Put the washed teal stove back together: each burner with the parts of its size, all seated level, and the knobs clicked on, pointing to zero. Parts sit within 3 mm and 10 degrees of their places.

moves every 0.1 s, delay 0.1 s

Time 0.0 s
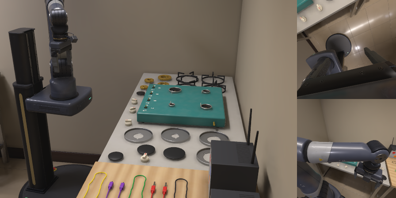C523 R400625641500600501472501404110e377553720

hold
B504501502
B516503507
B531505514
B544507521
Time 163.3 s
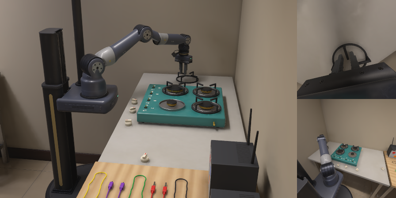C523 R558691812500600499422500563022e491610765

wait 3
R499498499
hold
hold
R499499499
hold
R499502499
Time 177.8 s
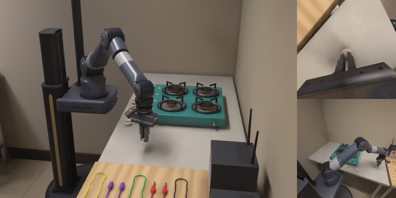C523 R494689588500600500418500558010e457589653

R498489550501519500500
R499490549501519500500
R499490549500519500500
R498489550500519500500
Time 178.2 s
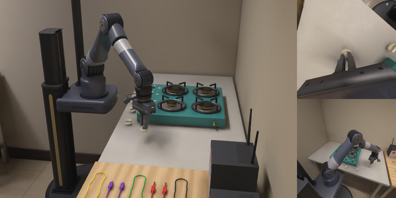C523 R494685610500600500438500578010e455576666

R498489550500519500500
R499490549501519500500
R499490549501519500500
R499489549501520500500
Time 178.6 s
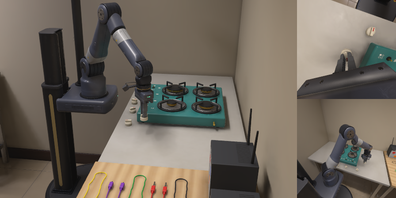C523 R493680631500600500463500593010e452566680

R498489549500519500500
R498490549500519500500
R499491549501519500500
R499492547501518500500
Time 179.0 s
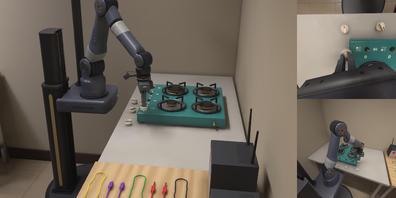C523 R492676653500600499491501600010e447559694

R499494538501515500500
R499496527501511500500
R499498513501506500500
hold
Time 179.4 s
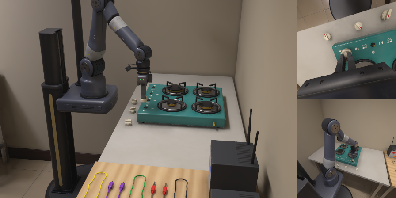C523 R492673669499600500514500599010e442556703

R500500500
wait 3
R500500499
hold
R500500499
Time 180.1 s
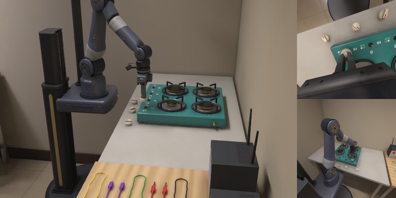C523 R492673670499600501515499599010e441556703

hold
hold
R503503500
R507507500
R507508500
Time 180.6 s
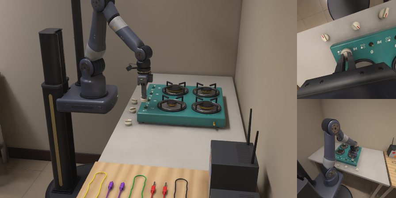C523 R493674670499600501515499599010e442556703

R504508500
R501511500
R500513500
R500514500
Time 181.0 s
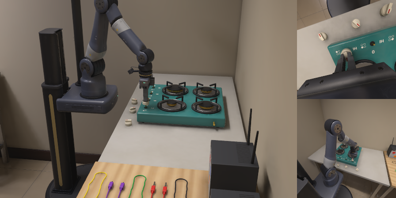C523 R495679670499600501515499599010e446557701

R499514500
R499508500
hold
R500501500
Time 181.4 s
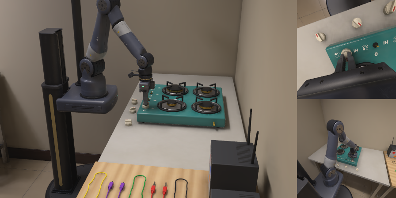C523 R495683670500600501515499599010e449559698

R500501500
R500502500
R500505500
R500509500
R500513500
R500516500500500500500
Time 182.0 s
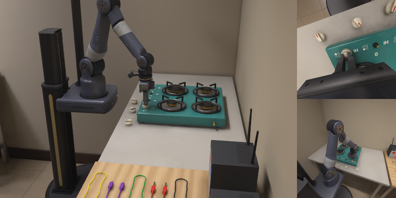C523 R495683670500600500515500599010e450559698

hold
hold
R500508500
R500502500
R500499500
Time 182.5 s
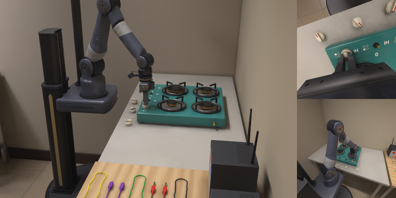C523 R495684670500600500515500599010e450559698

R500497500
R500496500
hold
hold
R500498500500500500511
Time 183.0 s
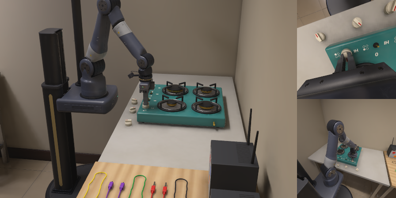C523 R495684670500600500515500599010e450559698

R500499500
R499500500
hold
R499501500
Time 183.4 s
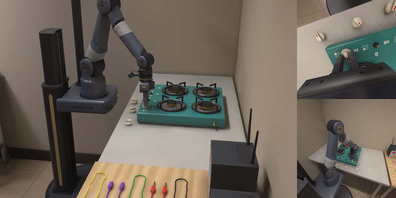C523 R495683670500600500515500599021e450559698

hold
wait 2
R499491499
R496482497500499500500
R484481487500496500500
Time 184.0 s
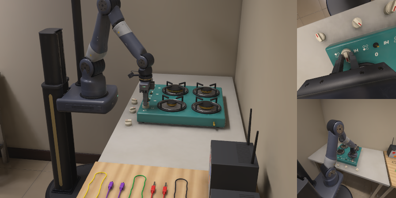C523 R495682670499600501515500599021e449559699

R472486477500493500504
R465500471500491500500
R464515470500490500500
R470528474500492500500
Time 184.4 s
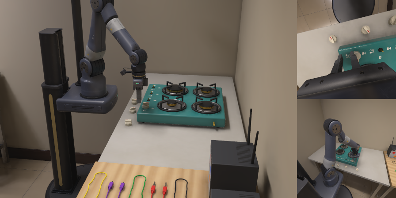C523 R484677661500600501506499600025e441557699

R475534478499493500500
R483530485499495500500
R489522491499497501500
R495512496
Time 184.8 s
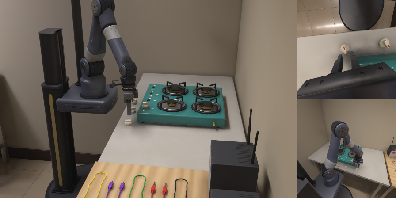C523 R474690652500600501495499600025e444560688

hold
R500500500500500500500
R500499500
hold
hold
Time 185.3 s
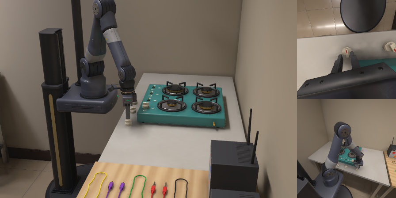C523 R473693651500600500494500600025e446562685

R500501501500502500500
R500502501500504500500
R500503501500505499500
R500504501500504499500
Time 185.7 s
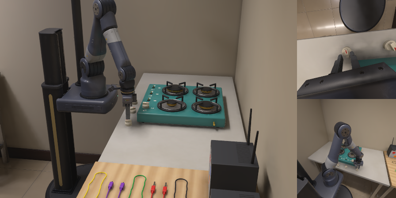C523 R473693651500600500498500600025e446562685

R500505501500503500500
R500505501
R500508500
R499511500
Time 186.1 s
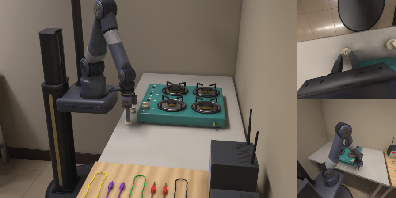C523 R473696651500600500502500600025e447563684

R499509500
R500505500
hold
hold
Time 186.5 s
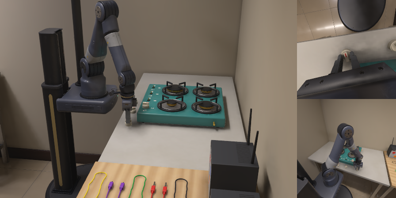C523 R473699651500600500502500600025e449565681

R500500500500500500475
hold
hold
hold
hold
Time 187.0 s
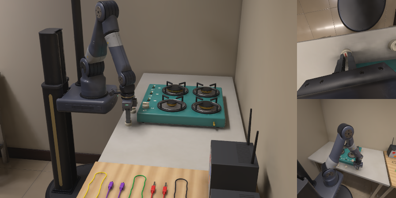C523 R473699651500600500502500600010e449565681

hold
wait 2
R499488501
R500475503500498500500
R502461506500495500500
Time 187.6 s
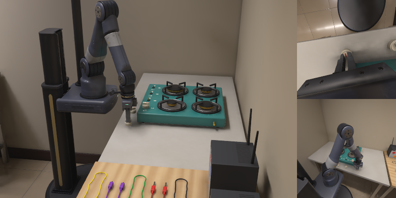C523 R473697651500600500502500600010e448564682

R503454510500491500500
R505459515500487500500
R507471519500483500500
R508482520501481500500
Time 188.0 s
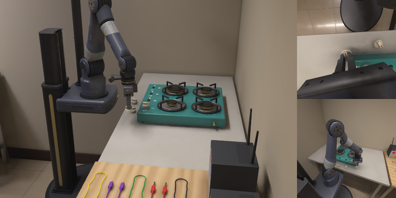C523 R474680655500600500489500599010e438556696

R508489520501481500500
R508492520500482500500
R508492520500482500500
R507492520500481500500
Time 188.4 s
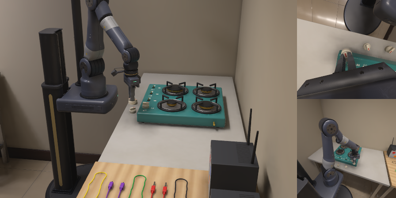C523 R478674664500600500461500592010e435554704

R508492520501481500500
R508494520501482500500
R508496520500482500500
R508499520500481500500
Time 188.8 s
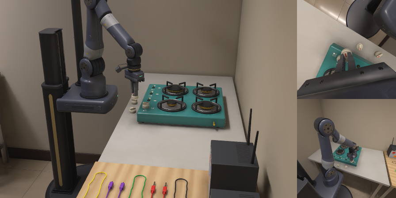C523 R481671673500600500437500578010e432553709

R508500520500481500500
R508501520501482500500
R507501520501482500500
R507501519500482500500
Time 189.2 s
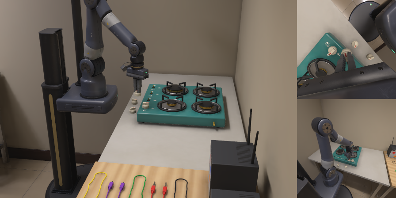C523 R485671682499600500418499557010e432553711

R508500519500481499500
R508500520501481499500
R508501520501482500500
R508501520500482500500
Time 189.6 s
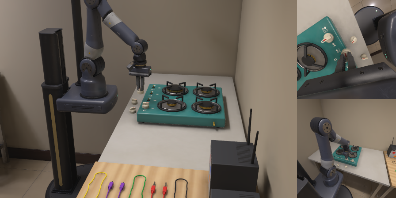C523 R488671690500600500405500531010e432553712

R508501520500481500500
R508500520500481500500
R508500520501481500500
R508501520501482500500
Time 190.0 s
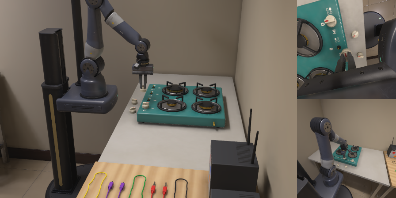C523 R492672699499600500400499503010e433553714

R507501519500482500500
R507501520500481500500
R508501520501482500500
R508500519501482500500
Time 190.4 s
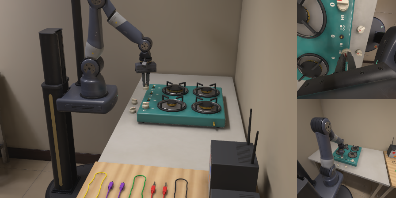C523 R495672708499600500403499474010e436554715

R508500519500481500500
R507501520500481500500
R507501520501482500500
R508500520501482500500
